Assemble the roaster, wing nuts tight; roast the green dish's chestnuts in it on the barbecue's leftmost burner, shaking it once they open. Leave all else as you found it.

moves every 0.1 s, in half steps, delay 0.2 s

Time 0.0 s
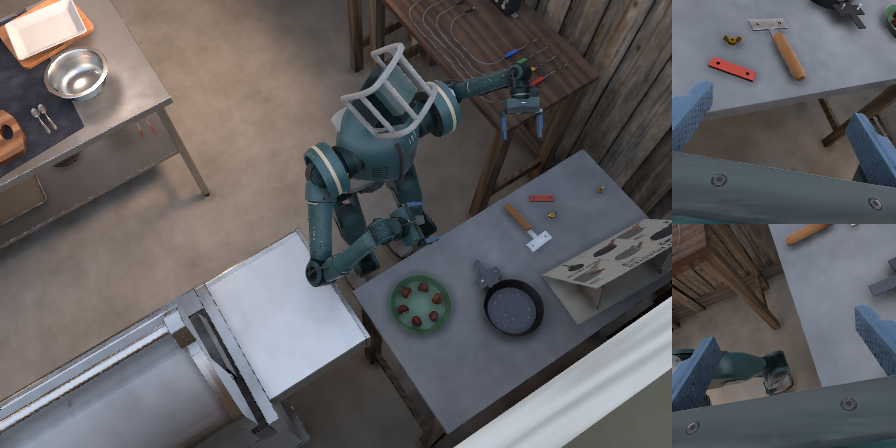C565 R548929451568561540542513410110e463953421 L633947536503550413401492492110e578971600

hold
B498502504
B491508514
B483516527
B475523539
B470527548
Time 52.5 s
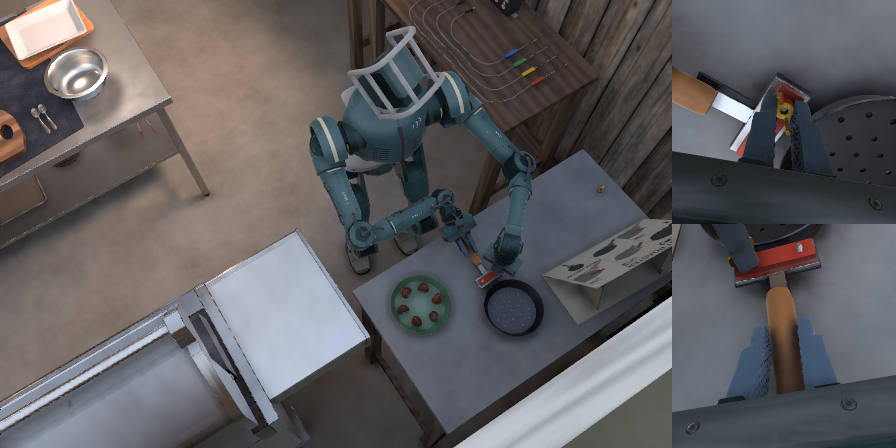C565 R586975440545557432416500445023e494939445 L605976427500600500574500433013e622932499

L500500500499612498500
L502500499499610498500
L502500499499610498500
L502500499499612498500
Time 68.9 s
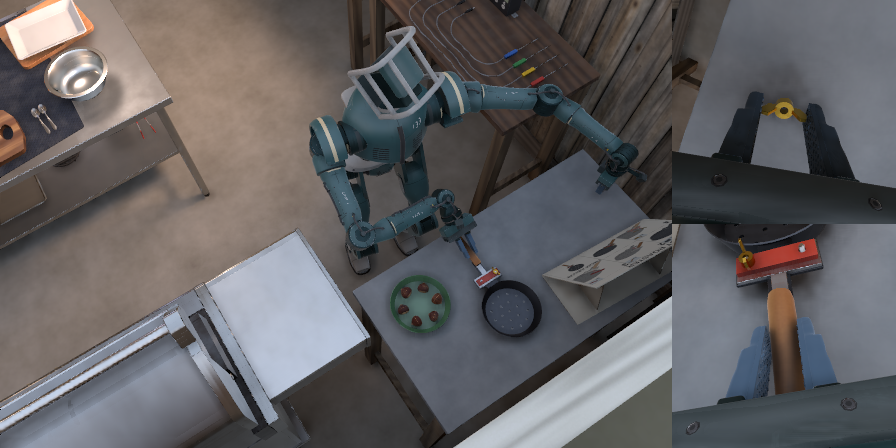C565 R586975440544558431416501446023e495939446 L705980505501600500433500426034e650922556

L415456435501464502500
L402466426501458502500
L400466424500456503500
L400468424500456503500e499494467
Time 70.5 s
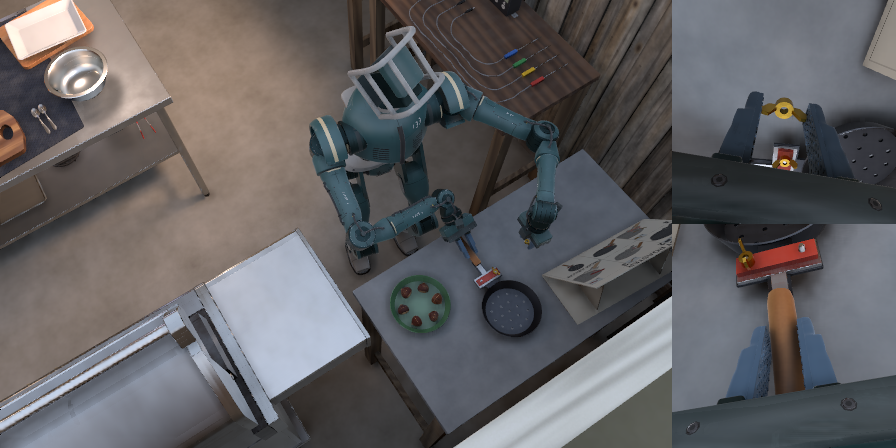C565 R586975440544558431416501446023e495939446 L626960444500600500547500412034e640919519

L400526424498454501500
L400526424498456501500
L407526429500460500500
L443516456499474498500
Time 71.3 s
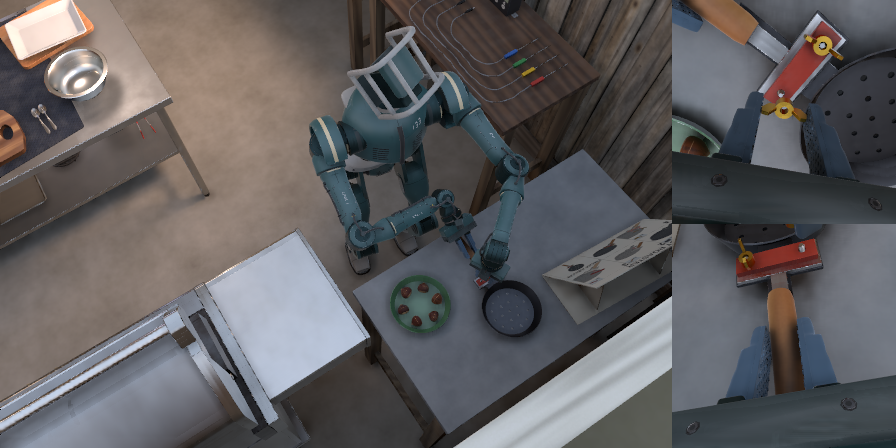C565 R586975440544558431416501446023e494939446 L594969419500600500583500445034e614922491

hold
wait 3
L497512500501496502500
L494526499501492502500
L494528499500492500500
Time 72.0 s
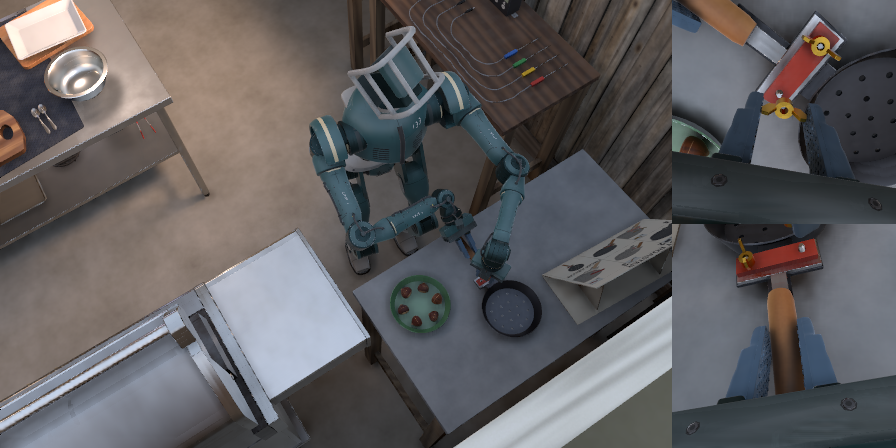C565 R586975440544558431416501446023e494939446 L594969419500600500583500445034e614922491

L497522500
L500516500500498500500
L500512500
L500508500
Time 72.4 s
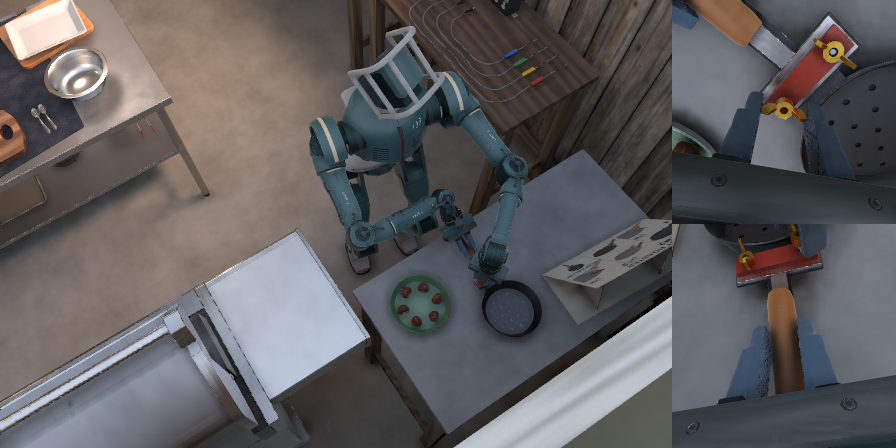C565 R586975440544558431416501446023e494939446 L593974419500600500586500449034e614924491

hold
hold
hold
L501500502500546500500
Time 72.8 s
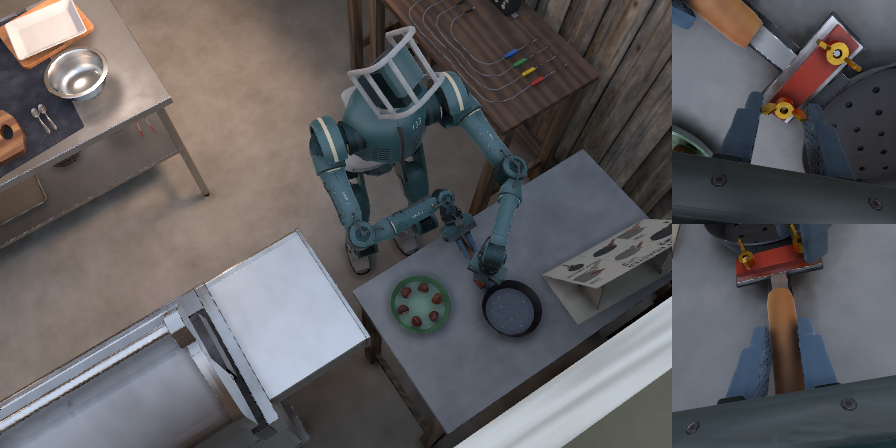C565 R586975440544558431416501446023e494939446 L593975419500600500586500449034e614925491

L501500502500592500500
L503500500500610500500
L503500500500612500500
L503500500499612498500
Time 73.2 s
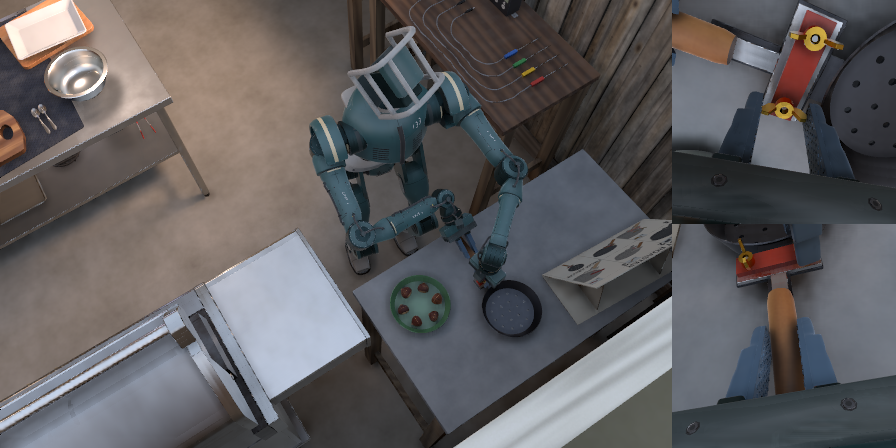C565 R586975440544558431416501446023e495939446 L593975419500600500556500417034e614925491

L503500500499612498500
L503500500499612498500
L503500500499612498500
L503500500499612498500
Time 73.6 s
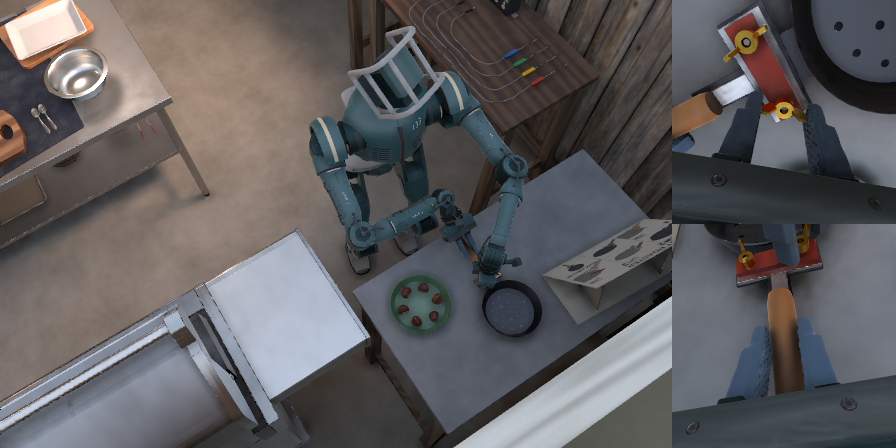C565 R586975440544558431416501446023e494939446 L593975419500600501476501403034e614923491

L502500499500612500500
L502500499500612500500
L502500499497610500500
L502502499497610500500
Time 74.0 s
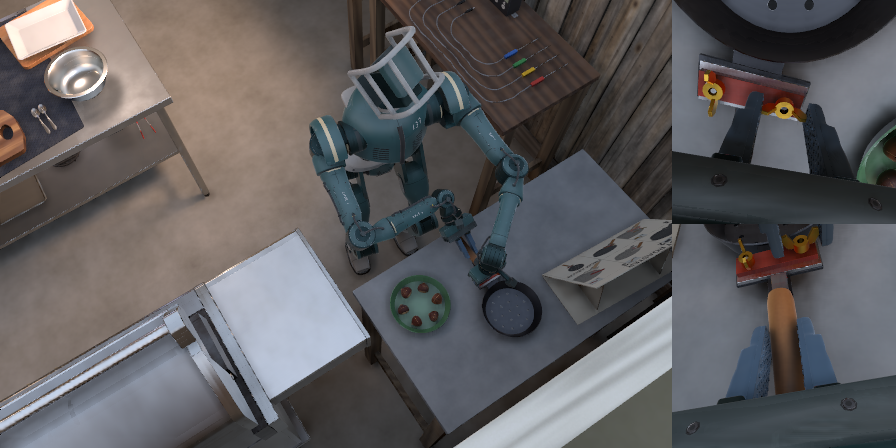C565 R586975440544558431416501446023e494939446 L593975420501600501412501453034e614922491

L502502499500612500500
L502502499500612500500
L502502499500612500500
L502502499499612498500
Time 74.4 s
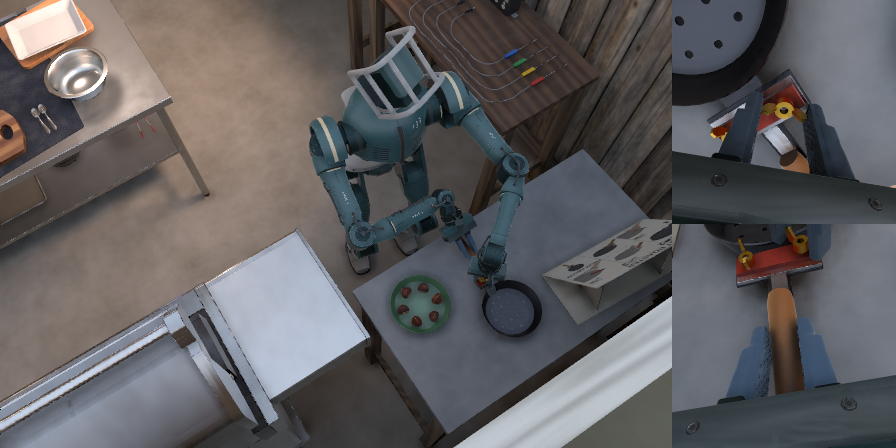C565 R586975440544558431416501446023e494939446 L593975419501600500406501534034e614921491

L502502499499612498500
L502502499500612500500
L500502500499612498500
L500502500499612498500
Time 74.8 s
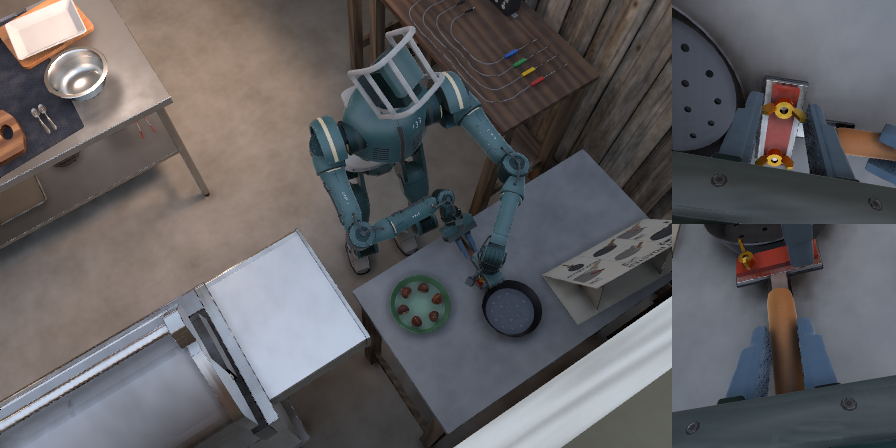C565 R586975440544558431416501446023e494939446 L593975419501600500462501593034e615921492

L500502500500612500500
L500502500500612500500
L500502500500612500500
L500502500500612500500
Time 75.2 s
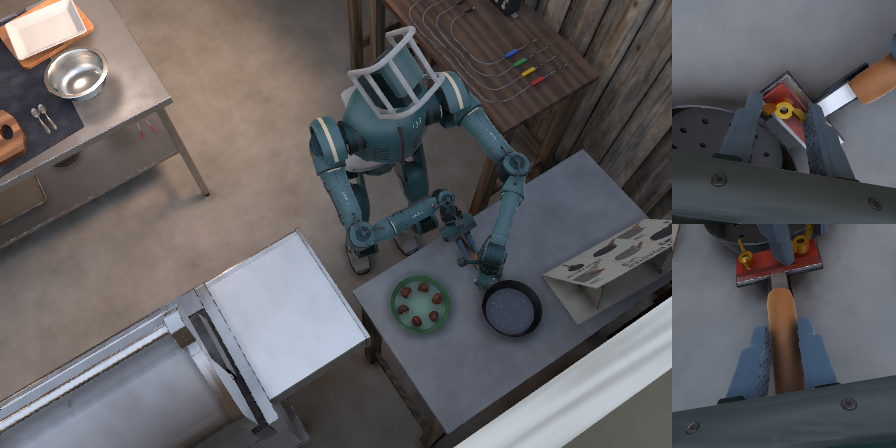C565 R586975440544558431416501446023e495939446 L593975419500600500544500590034e615920491

L500502500498612501500
L500502500498612501500
L500502500500604500510
L501502502500564500509
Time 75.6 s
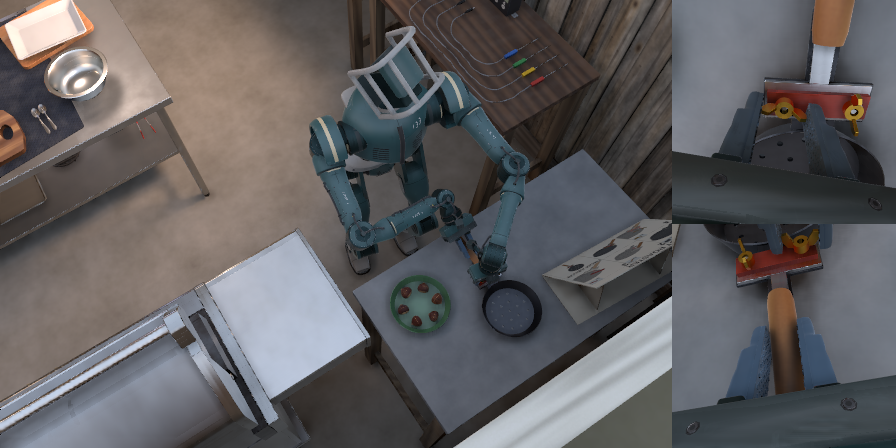C565 R586975440544558431416500446023e495939446 L593975419500600500596500528034e615920491

L500502500498522501500
L500500500498504501500
L500498500500492500500
L500498500500456500500
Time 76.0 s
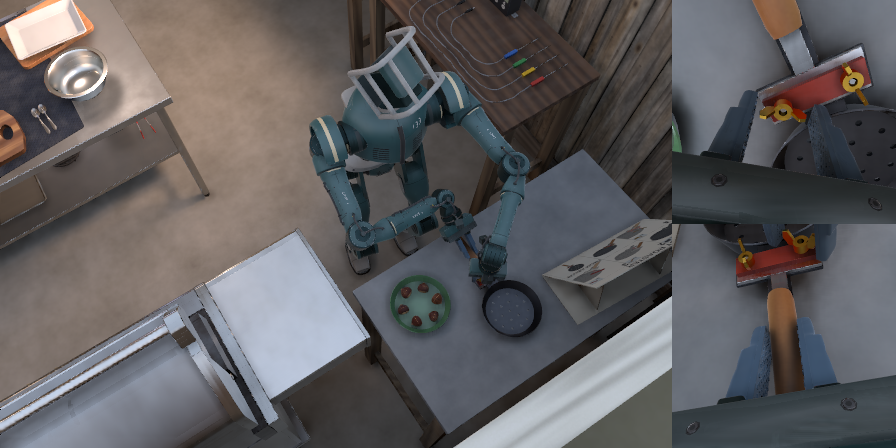C565 R586975440544558431416501446023e494939446 L593976419500600500599500489043e615920491

L499500498500416500500
L500500500500398500500
L500500500500394500500
L502500499498394501500
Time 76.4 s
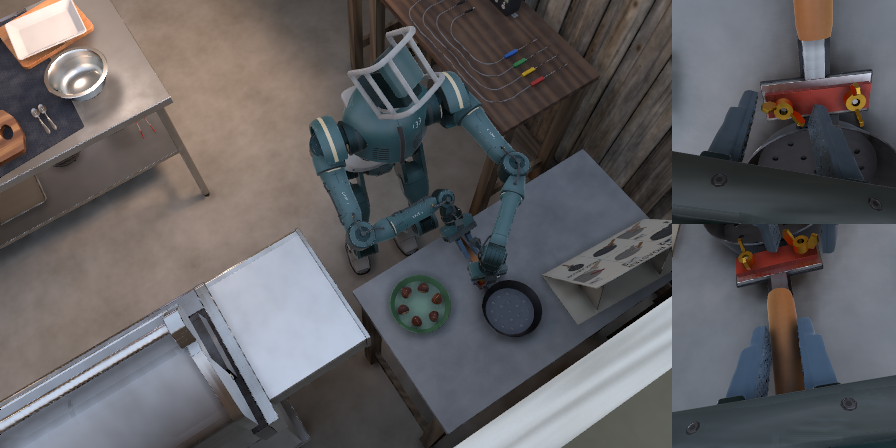C565 R586975440544558431416501446023e494939446 L593976419500600500595500530043e615920491

L500500500500394503500
L500500500501394502500
L500500500500394500500
L500500500500394500500
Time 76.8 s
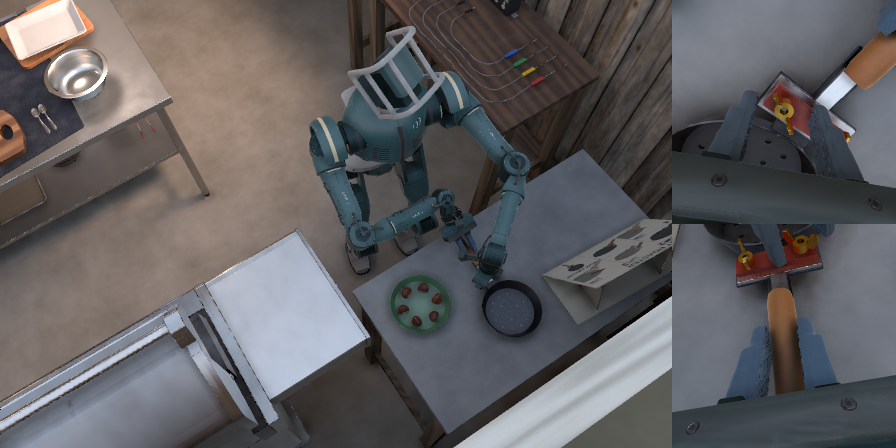C565 R586975440544558431416501446023e494939446 L593976419500600499545501589043e615920492

L501500502500394500500
L500500500500394500500
L500500500500394500500
L500500500501394502500
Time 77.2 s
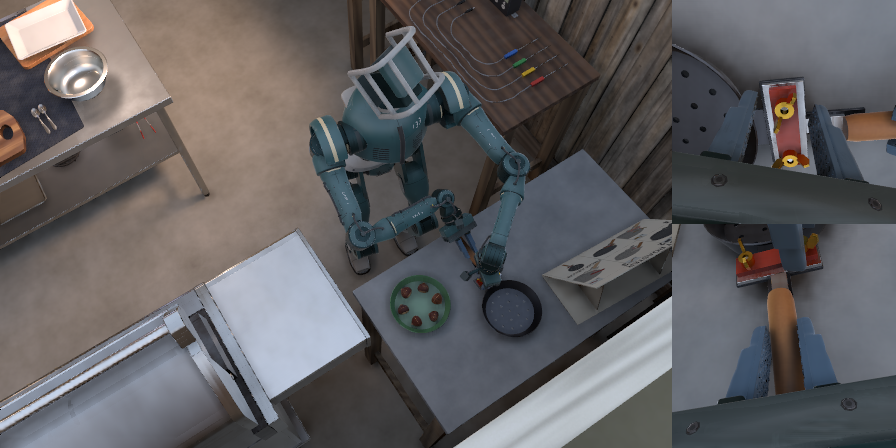C565 R586975440544558431416501446023e494939446 L593976419501600499468501595043e615920492

L500500500501394502500
L500502500500394500500
L503502500500394500500
L503500500500394500500
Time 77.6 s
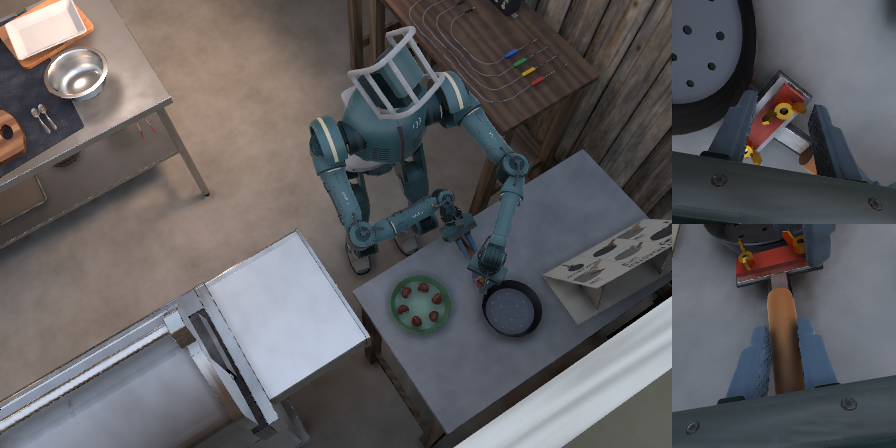C565 R586975440544558431416501446023e494939446 L593975419501600500410501543043e614921491

L500500500500394500500
L498500501500394500500
L500500500500402500500
L502500499500438500500
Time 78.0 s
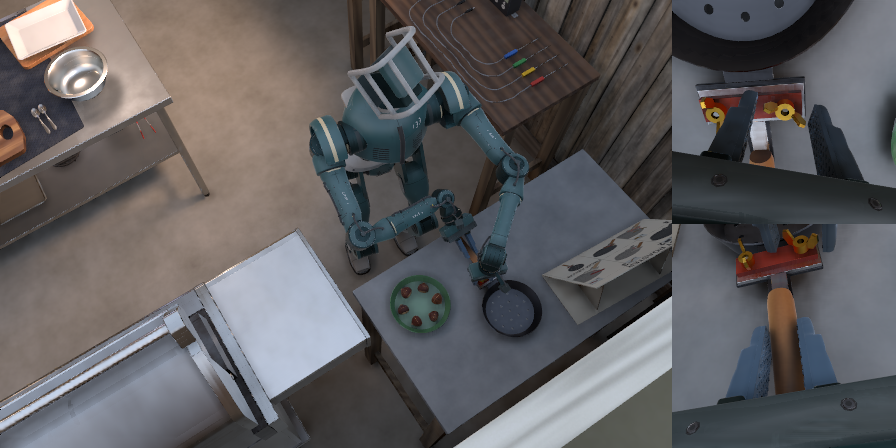C565 R586975440544558431416501446023e494939446 L593976419501600500406501466043e614921491

L500500500
hold
L500500500500500500460
L500500500500500500460
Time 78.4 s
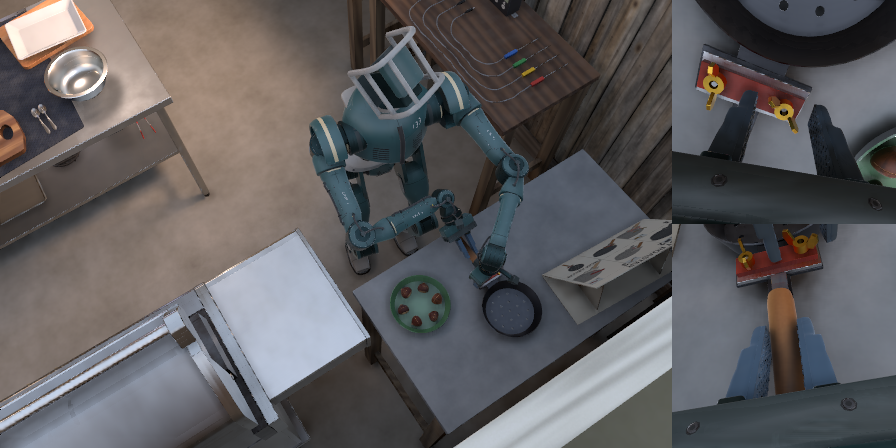C565 R586975440544558431416501446023e494939446 L593976419501600500425501434043e614922491

L500500500500500500460
hold
hold
hold
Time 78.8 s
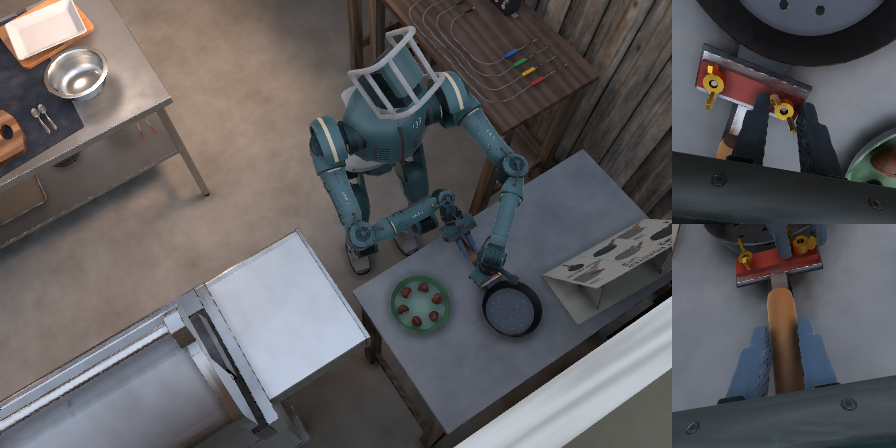C565 R586975440544558431416501446023e494939446 L593976419501600500425501433019e614922491

L500500500500508500500
L500500500500546500500
L500500500500584500500
L500500500500602500500
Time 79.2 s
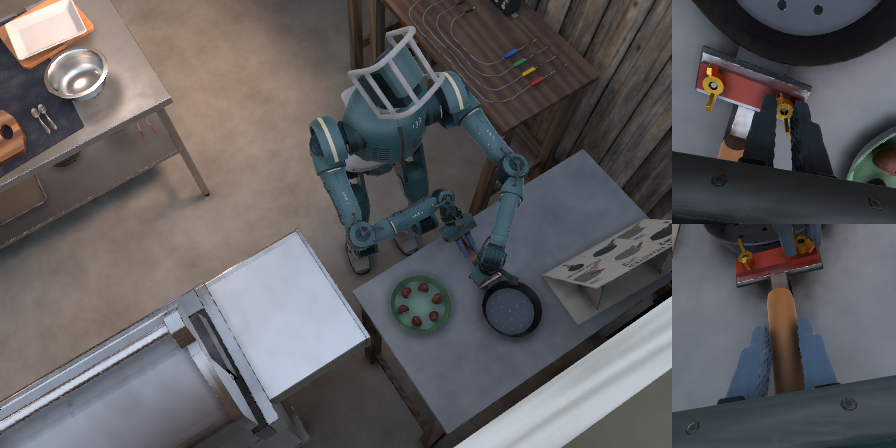C565 R586975440544558431416501446023e494939446 L593976419501600500421501438013e614922491

L500500500500606500500
L500500500500606500500
L500500500500606500500
L502500499499606498500
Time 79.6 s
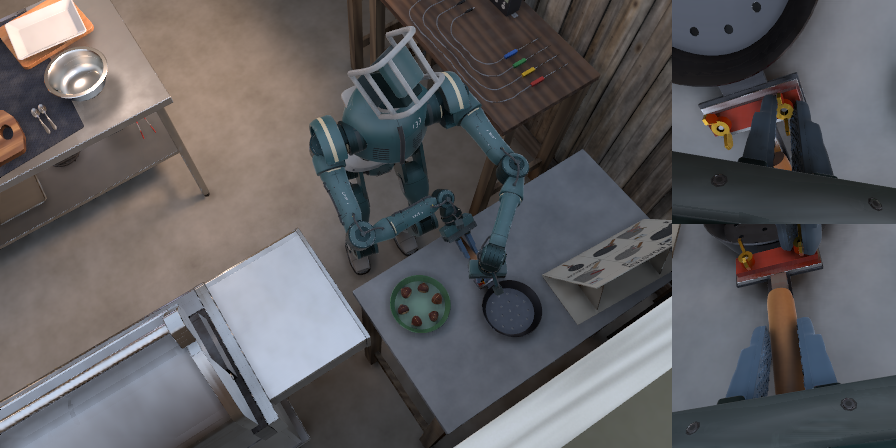C565 R586975440544558431416501446023e494939446 L593976419501600500400501509013e614921491

L502500499499606498500
L502500499500606500500
L502500499500606500500
L502500499497606500500
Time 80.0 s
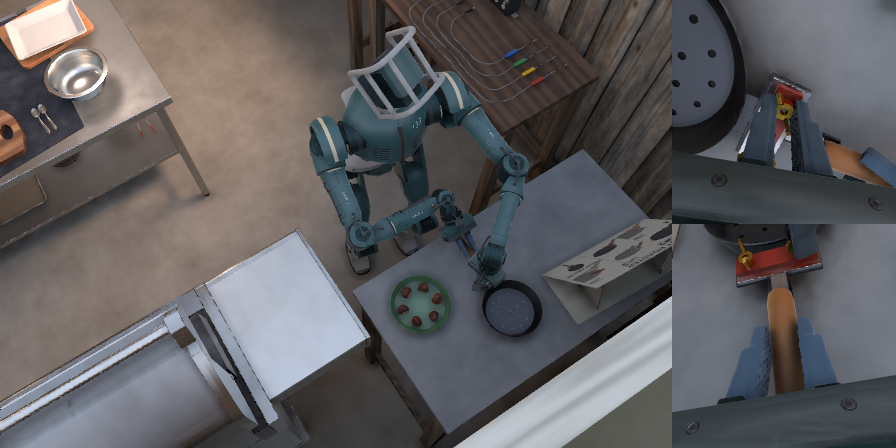C565 R586975440544558431416501446023e494939446 L593976419501600500437501578013e614921491

L502500499497606500500
L502500499499606498500
L502500499500606500500
L502500499500606500500
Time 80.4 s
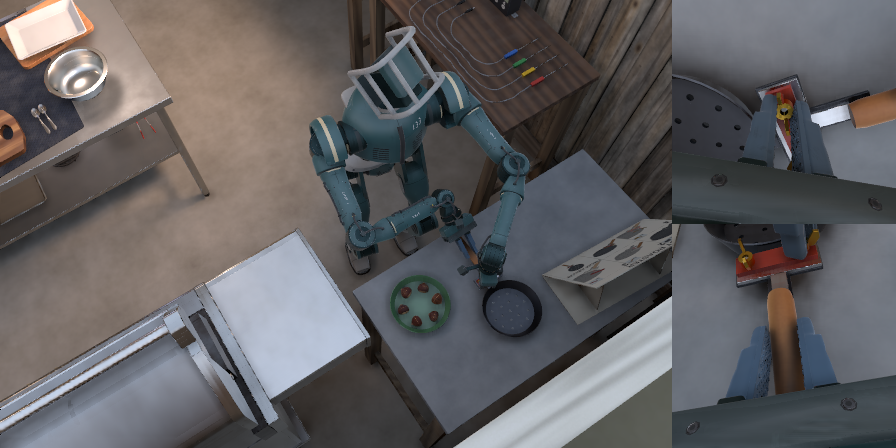C565 R586975440545557431416501446023e494939446 L593976419500600499511500599013e615920491

L500500500499606498500
L500500500497606500500
L500500500500606500500
L500500500500606500500
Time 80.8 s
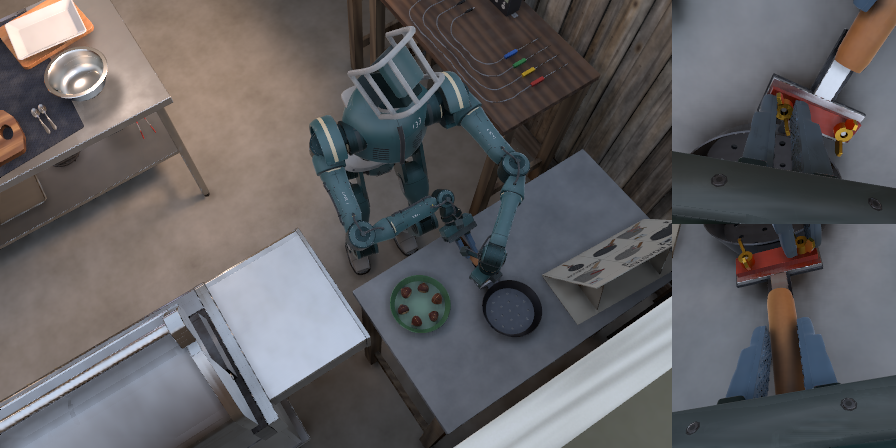C565 R586975440544558431416501446023e494939446 L593976419500600499579500562013e615920491

L500502500500600500500
L500500500500562500500
L500500500500522500500
hold
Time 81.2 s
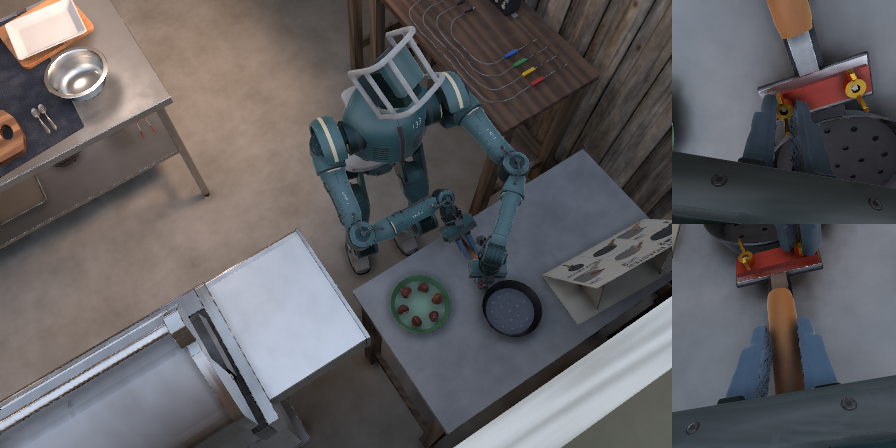C565 R586975440544558431416501446023e494939446 L593976419500600500600500493013e615919491

hold
L500500500500500500530
hold
hold
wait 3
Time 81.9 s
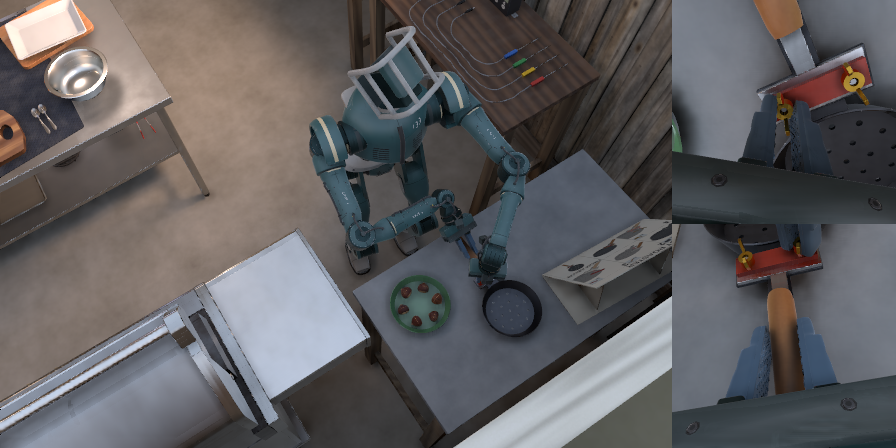C565 R586975440544558431416501446023e494939446 L593976419500600500599500489013e615919491

hold
hold
hold
hold
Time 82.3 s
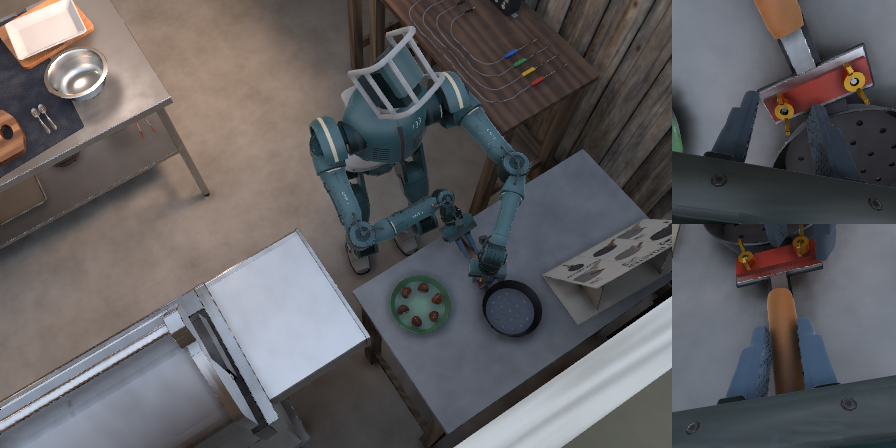C565 R586975440544558431416501446023e494939446 L593976419500600500599500489043e615919491

L502502499500492500500
L502502499500454500500
L500500500500414500500
L500498500500394500500
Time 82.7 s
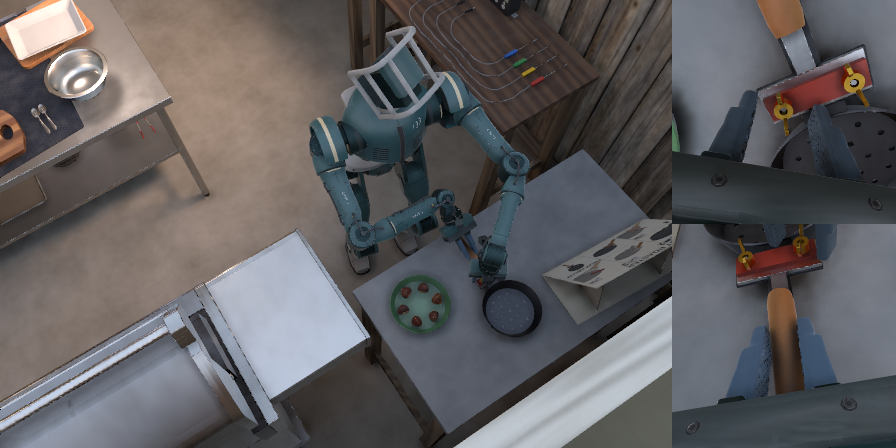C565 R586975440544558431416501446023e494939446 L593976419500600500600500495043e615919491

L500500500500388500500
L500500500500388500500
L500500500498388501500
L500500500498388501500
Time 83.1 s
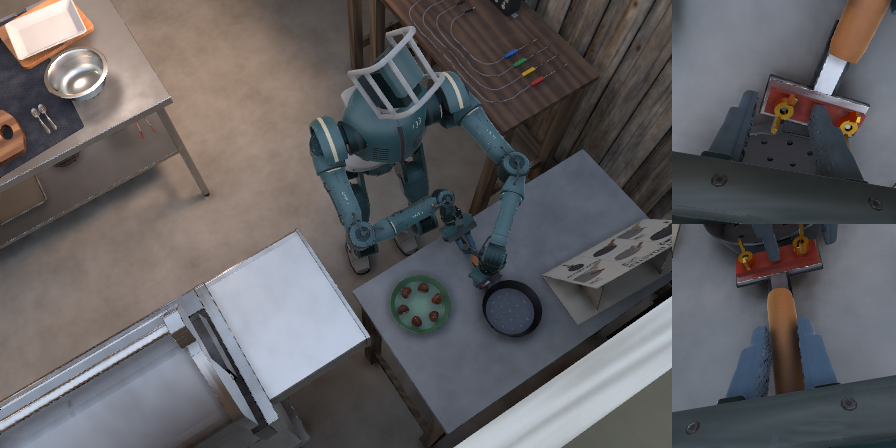C565 R586975440544558431416501446023e494939446 L593976419500600500573500568043e615920491

L501500502500390500500
L500500500501390502500
L500500500501388502500
L500500500500388500500
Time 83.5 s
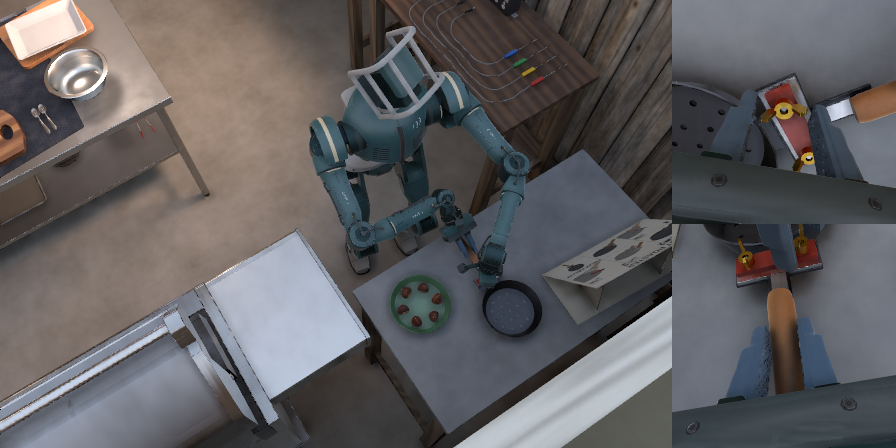C565 R586975440544558431416501446023e494939446 L593976419501600499499501600043e615920492

L500500500500390500500
L500500500500390500500
L500500500500388500500
L500500500500388500500
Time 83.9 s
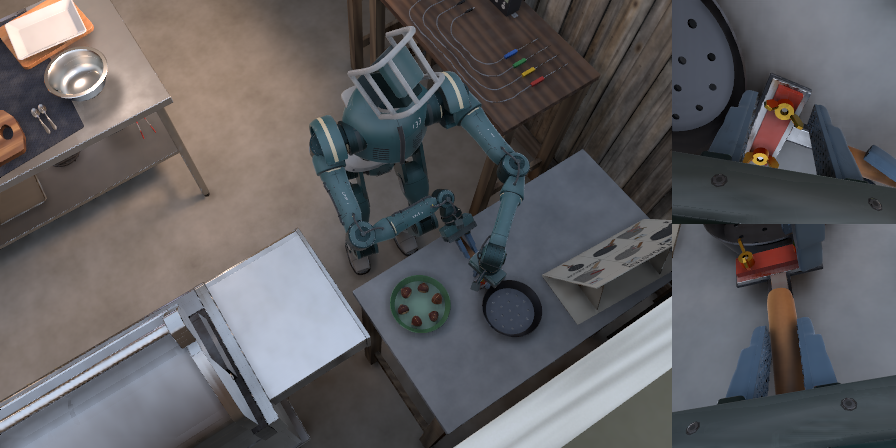C565 R586975440544558431416501446023e494939446 L593976419501600500425501567043e615920491

L501500502500388500500
L501500502500388500500
L500500500500390500500
L500502500500390500500
